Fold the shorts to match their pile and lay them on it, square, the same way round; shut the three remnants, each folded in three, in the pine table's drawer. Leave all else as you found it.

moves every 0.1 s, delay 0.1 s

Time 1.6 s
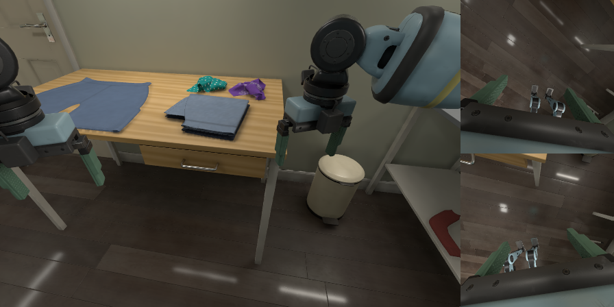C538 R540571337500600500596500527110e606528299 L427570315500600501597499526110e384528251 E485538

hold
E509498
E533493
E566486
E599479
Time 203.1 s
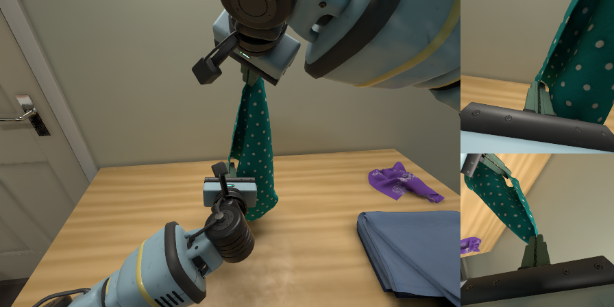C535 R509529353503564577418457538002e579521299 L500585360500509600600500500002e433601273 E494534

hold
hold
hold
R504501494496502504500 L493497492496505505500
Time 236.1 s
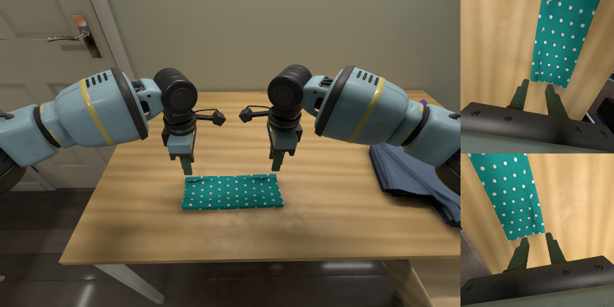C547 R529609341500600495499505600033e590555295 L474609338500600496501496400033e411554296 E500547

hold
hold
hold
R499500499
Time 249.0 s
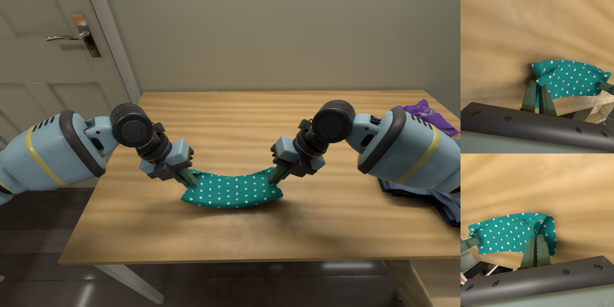C547 R527615330458591500591542501003e610569281 L476615329542591501591458501008e391569283 E500547

R500512500499500497500 L500512500500500506500
R501516500499500496500 L500515500500500508500
R501515500500500496500 L500514500500500508500
R501515499501500496500 L500514500500500508500
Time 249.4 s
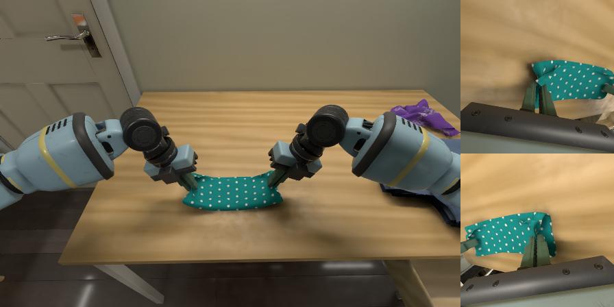C547 R527620331462593499593538501003e608570282 L476620329534594501594466501008e394569284 E500547

R501514499500500496510 L500513500500500508500e510498506
R501508500500500497500 L500508500e506497504
R501501500500500497517 L500503500
R501497500500500497500
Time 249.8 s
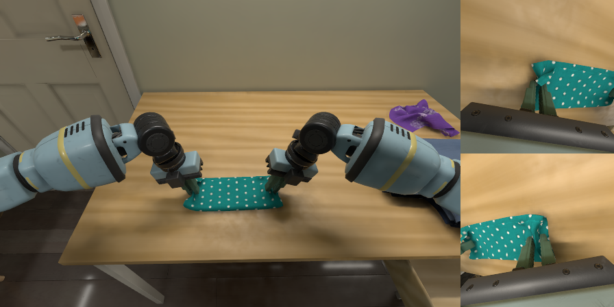C547 R528625330467594500594533501020e606571282 L477625329526597500597474501008e398569286 E500547

R500497500500500497513
R500497500500500497500
R501497500500500497512
R501497500500500497500
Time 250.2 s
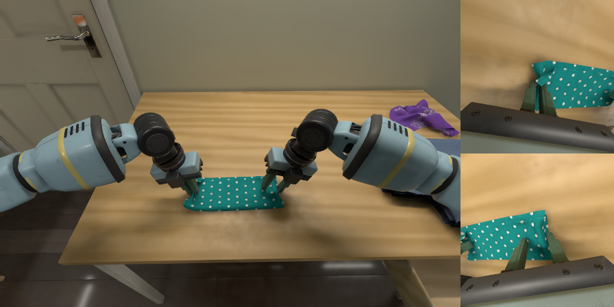C547 R528623330471596500596529501044e605570284 L476625329526597501597474501008e398569286 E500547

R501496500500500497509
R502493500500500494500e495489507
R503490500500500490510
R503488500500500488500
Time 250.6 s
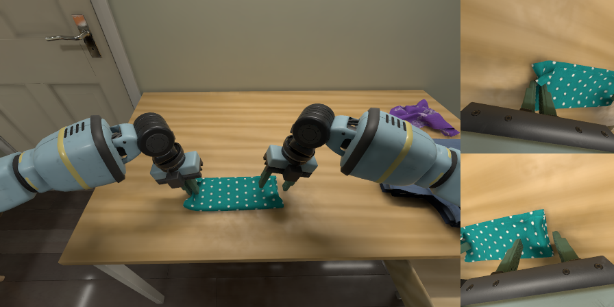C547 R529621331479598500598521501066e604568285 L476625329526597500597474501008e398569286 E500547

R504488500500500489500
R503492501500500493500
hold
hold
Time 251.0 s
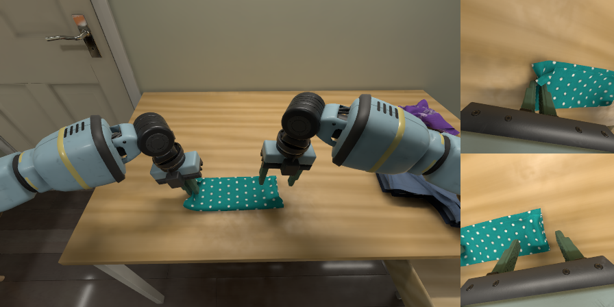C547 R530617331492600500600508501069e600563289 L476625329526597501597474501008e398569286 E500547

R497512498500500501493
R494523496500500502500
R495524497
R498516499
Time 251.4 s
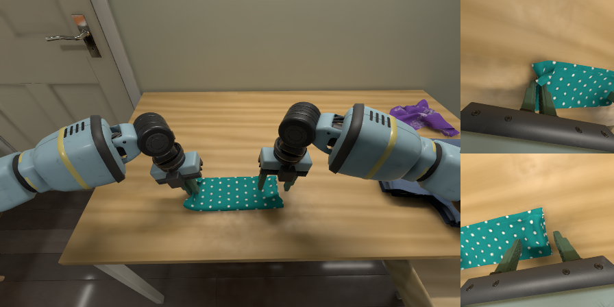C547 R529623330490600499599510501062e600565289 L476625329526597500597474501008e398569286 E500547

R500508500
hold
R500501500
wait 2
R500502500
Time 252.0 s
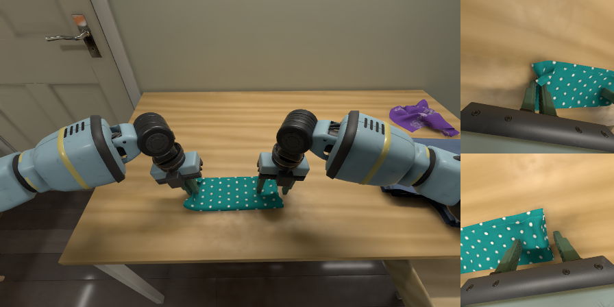C547 R528626330490600500600510501062e599568288 L476625329526597501597474501008e398569286 E500547

R500503500
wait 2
R499503500500500501494
R497503500500500502488
R495503500500500503500
R493502499500500504494
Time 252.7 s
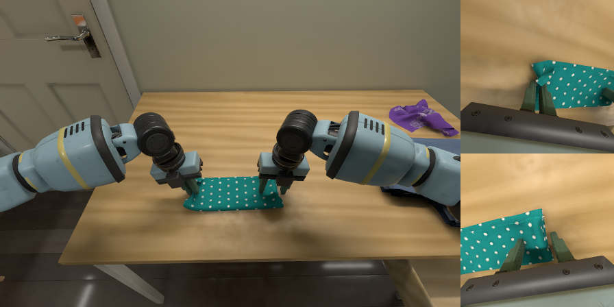C547 R528626330490599500599510501050e599568288 L476625329526597501597474501008e397569286 E500547

R492503499500499504500
R493503499500499504493
R492503500
R492503500500500504492
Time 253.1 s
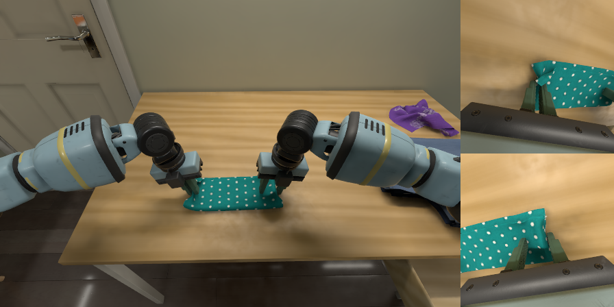C547 R527626330487599500599513501039e599568288 L476625329526597501597474501008e397569287 E500547

R491503500500500504500
R493503499500500504493
R493503499
R494502499500500504494
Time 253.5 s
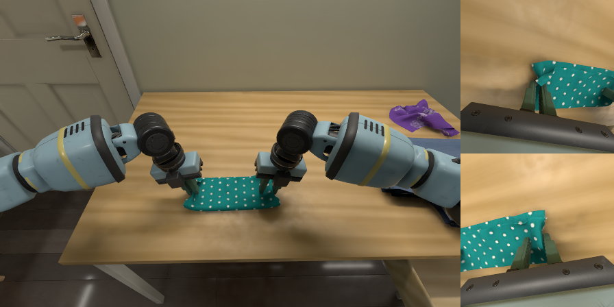C547 R525626330484599500599516501025e599569288 L476625329526597501597474501008e398569286 E500547

R493502499
R495502500500500504494
R494502500500499504500
R496502500500500503495
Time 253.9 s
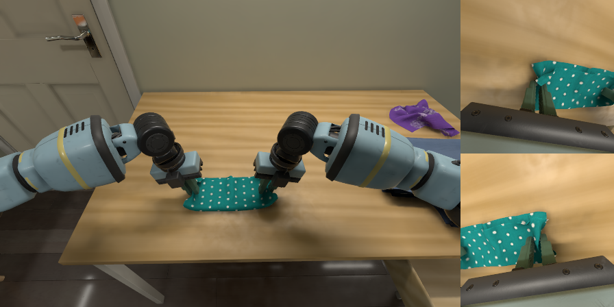C547 R524626330480598500598520501014e599570287 L476625329526597501597474501008e398569286 E500547

R495502500500500503500
R497502500500500503495
hold
R500502499
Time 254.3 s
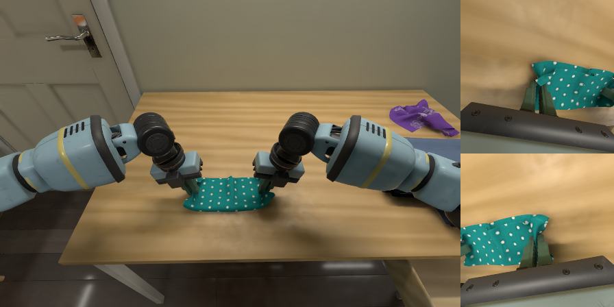C547 R522626330476597500597524501005e600571287 L476625329526597501597474501008e398569286 E500547

hold
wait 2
R501495500499500501500 L500494500500500499500
R501488500499500503500 L500489500500500497500
R501483500500500505500e509492498 L500485500500500496500
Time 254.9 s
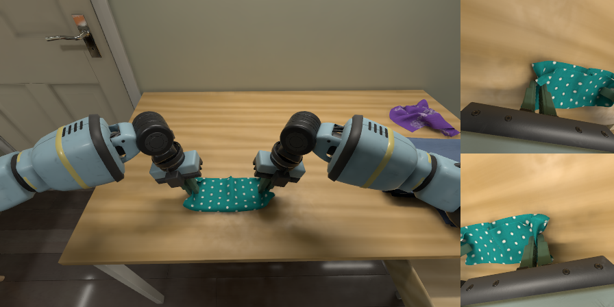C547 R522624329474597499597526501004e600571286 L476623329527596501596473501008e397569286 E500547

R502482500500500505500 L500486499500500496500
R501482500500500505500 L501486500500500496500
R501483500500500504500 L500487500500500496500
R501489500500500503500 L500491500
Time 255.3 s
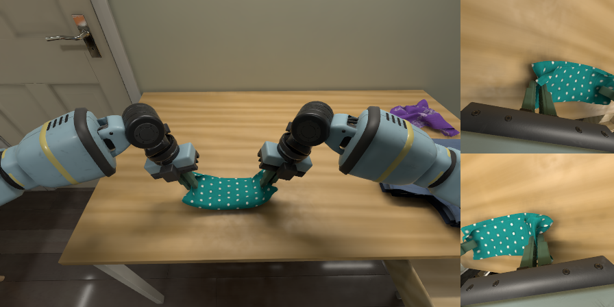C547 R523616329467594500594533501004e604568285 L476616329534594501594466501008e394567285 E500547

hold
hold
hold
hold
R501491500500500502500 L499491500500500497500
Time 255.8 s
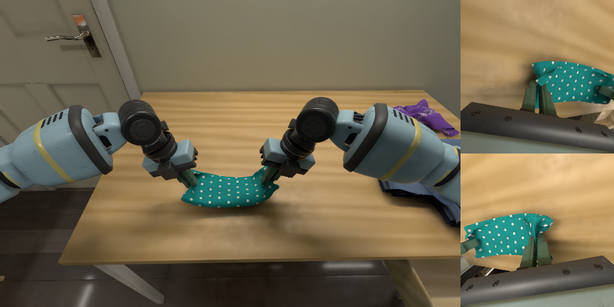C547 R523615329466594500594534501004e605567285 L476615329534594501594466501008e394567285 E500547

R502481500500500505500 L498481500500500495500
R503476500500500506500 L497476500500500494500
R503478500500500506500 L498478499500500495500
R502486500 L499486500500500497500
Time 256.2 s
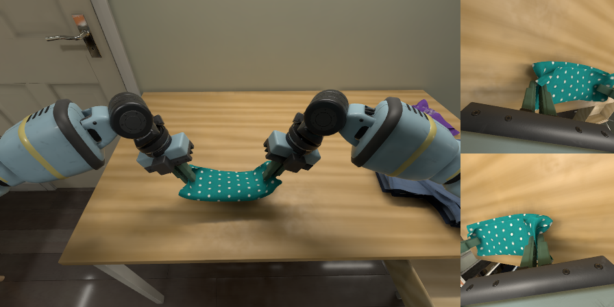C547 R523609329461592500592539501004e607566284 L476609329540592501592460501008e392565284 E500547

R500495500
hold
hold
hold
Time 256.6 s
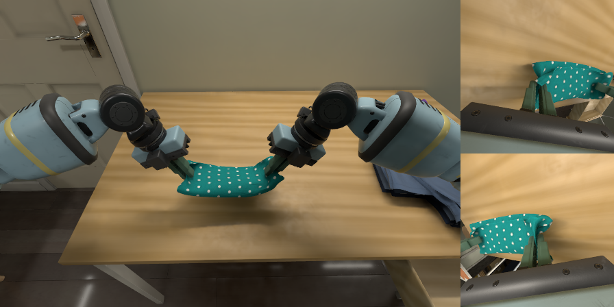C547 R524605329458591500591542501004e608565283 L476605329542591501591458501008e391565283 E500547

B497499500
B490495500
B480489500
B469482500
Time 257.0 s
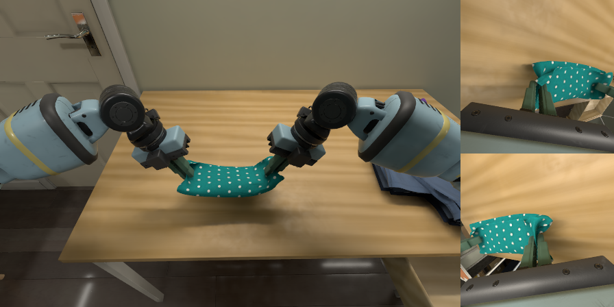C548 R524606329458591499591542501004e609565283 L476606329542591500591458501008e391564282 E500547

B459477500
B452474499
B446471499
B443469500
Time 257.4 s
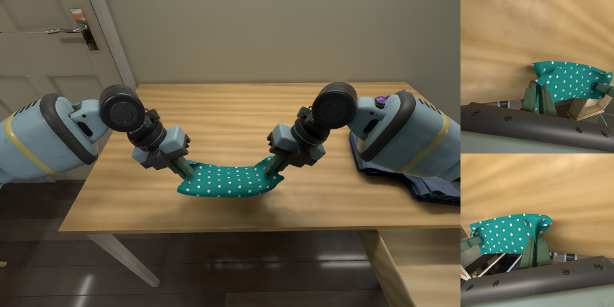C547 R524605329458591500591542501004e609565283 L476606329542591500591458501008e391565283 E500547

B443468500
B444469500
B448471499
B453474499
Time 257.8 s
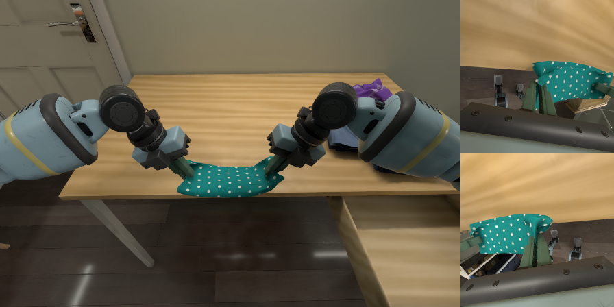C547 R524605329458591500591542501004e606565287 L475605329542591501591458501008e389565286 E500547

B460478500
B469483500
B479488500
B490494500
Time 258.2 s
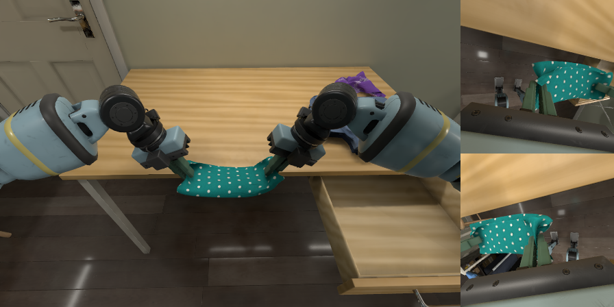C547 R524605330458591500591542501004e607565285 L475605329542591501591458501008e389565285 E500547

hold
B501498500
B500495500
B499491500
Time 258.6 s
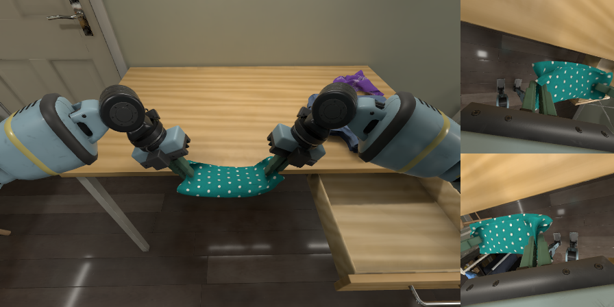C547 R524605329458591500591542501004e609565283 L476606329542591501591458501008e391564283 E500547

B498488500
R501500500 B498485500
B499482500
B499480500
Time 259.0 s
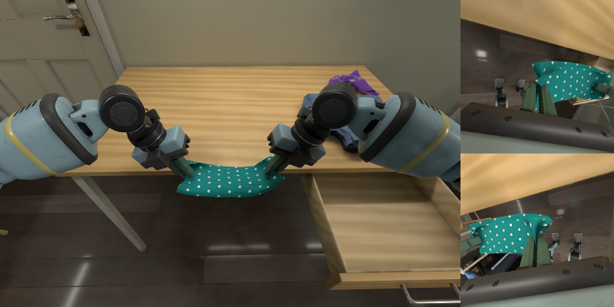C547 R524605329458591500591542501004e608565284 L476605329542591501591458501008e390565283 E500547

B498478500
B498476500
B498473501
B498471501
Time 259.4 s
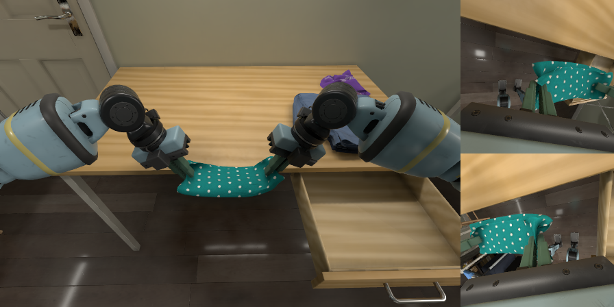C547 R524605329458591500591542501004e607565284 L476605329542591501591458501008e389565284 E500547

B498469500
B498467500
B497466500
B497465501
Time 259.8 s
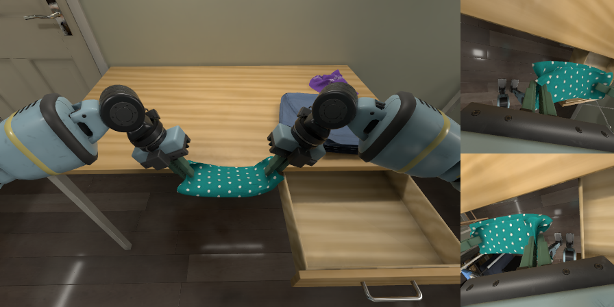C547 R524605329458591500591542501004e608565283 L476605329542591501591458501008e390565283 E500547

B497463501
B497462500
B497461500
B498460500
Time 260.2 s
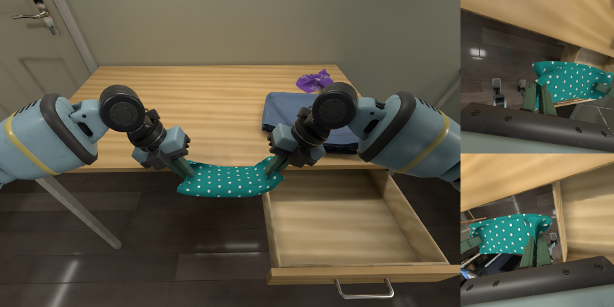C547 R524605329458591500591542501004e608565283 L476605329542591501591458501008e391565283 E500547

B498460501
B497460501
B497460501
B497460500
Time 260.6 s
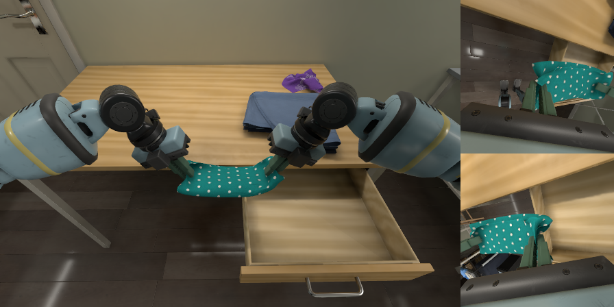C547 R524605329458591500591542501004e606565283 L476605329542591501591458501008e388565283 E500547

B497460500
B497460500
B497461500
B497463500
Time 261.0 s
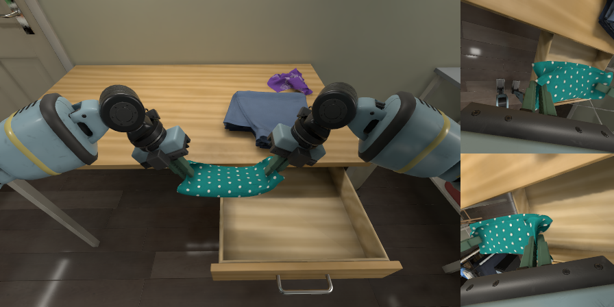C547 R524605329458591500591542501004e606565284 L476605329542591501591458501008e388565283 E500547

B497464501
B498465501
B498466500
B498467500
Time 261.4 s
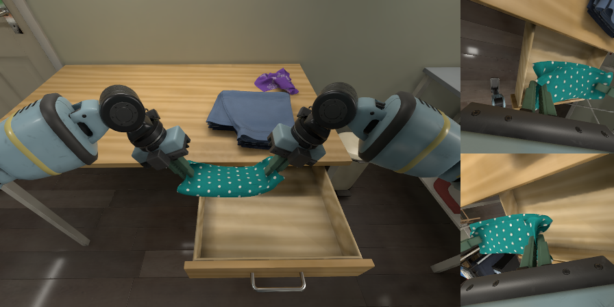C547 R524605329458591500591542501004e608565283 L476605329542591501591458501008e390565283 E500547

B497469500
B498471501
B498474501
B498476500
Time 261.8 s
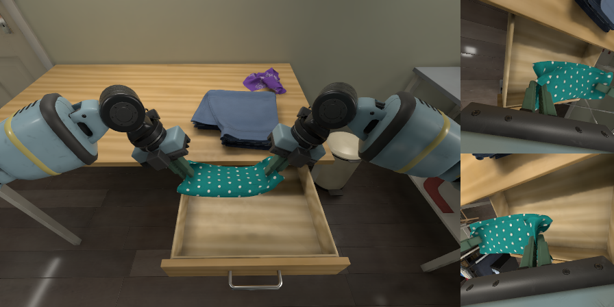C547 R524605329458591500591542501004e607565284 L475605329542591501591458501008e389565284 E500547

B498478500
B499481500
B499484500
B499486500
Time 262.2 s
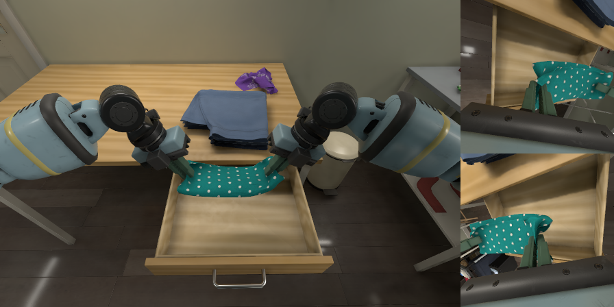C547 R524605329458591500591542501004e608565284 L475605329542591501591458501008e390565283 E500547

B499489500
B499492500
B500494500
hold
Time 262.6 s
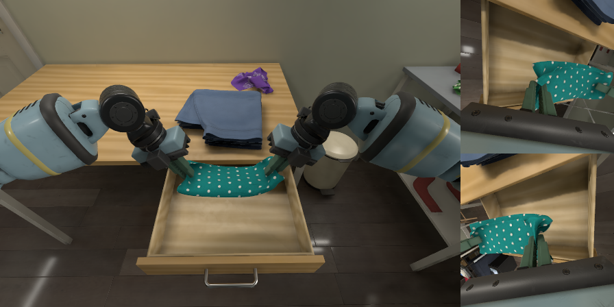C547 R524605329458591500591542501004e608565284 L475605329542591501591458501008e390565283 E500547

hold
hold
hold
hold
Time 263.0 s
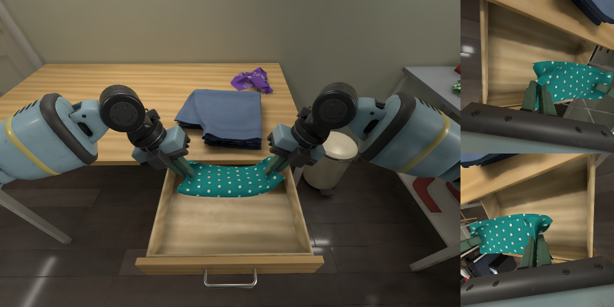C547 R524605329458591500591542501004e608565283 L476605329542591501591458501008e391565283 E500547

hold
R501518509500500496500 L500518509500500504500
R501537517500501492500 L499537518500501508500
R501547521499501491500 L499546522499501509500
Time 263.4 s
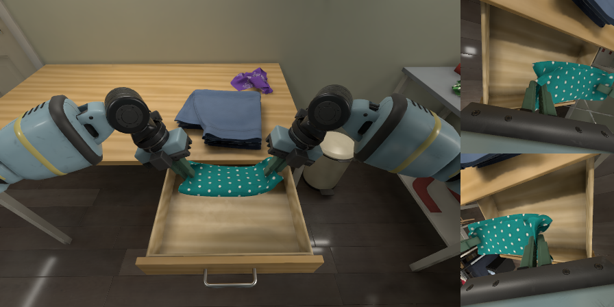C547 R524610332462592500592538501004e607566285 L476610332539592501592461501008e392565284 E500547

R502544521500501491500 L499543521500501509500
R502539515501501491500 L499539514501500510500
R502536509501500490500 L498536509501500510500e519506507
R502535506500500490500 L498535506500500510500
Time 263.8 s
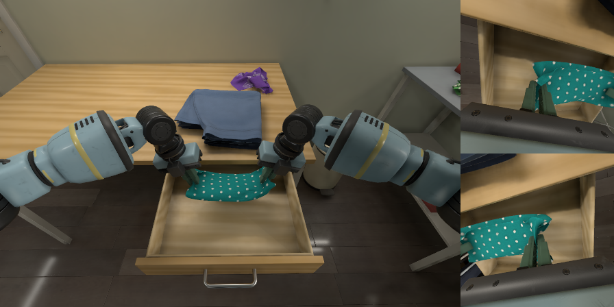C547 R524630340476597500597524500004e595572288 L475630339524597500597476500008e404571289 E500547

R502534505500500491500e482506505 L498533506500500509500
R502529504501500493500e486505503 L498529503500500507500
R502523502501500495500e490506501 L498523502501500504500
R502521501500500497500e492507500 L498521502501500503500
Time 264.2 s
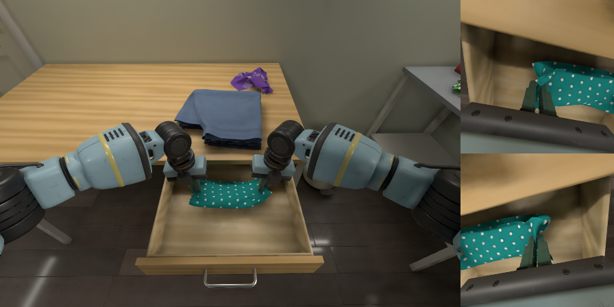C547 R525642341485599500599515500005e590575290 L475642341515599500599485500008e410574290 E500547

R502520500500500497500 L498520501500500503500
R503512501 L498512501
hold
hold
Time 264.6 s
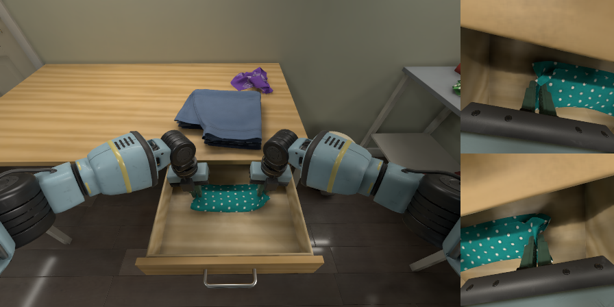C547 R525648341487599500599513500005e587577289 L475648342512599500599488500008e413577290 E500547

hold
hold
R503505500500500496500 L498505500500500504500
R503509500500500492500 L497509500500500508500
R504509500500500492500 L496508500500500507500
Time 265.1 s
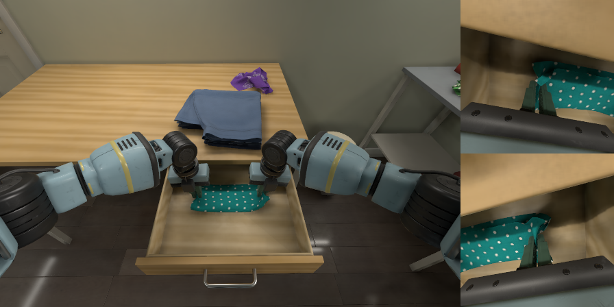C547 R525650341492600500600508500005e584578290 L475651341507600500600493500008e416577291 E500547

R504505500 L496504500500500504500
R504502500 L497502500
R504501500500501498500 L497501500500499502500
hold
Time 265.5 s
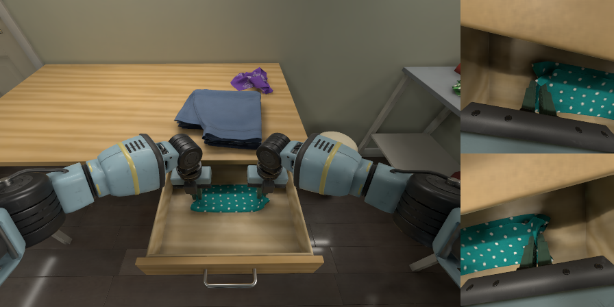C547 R525652341495600500600505500005e583578290 L475652341504600500600496500008e417578291 E500547

L497500501500500501500
hold
hold
R502502501499500498500 L498501500500500502500
R501503501499500497500 L499502500
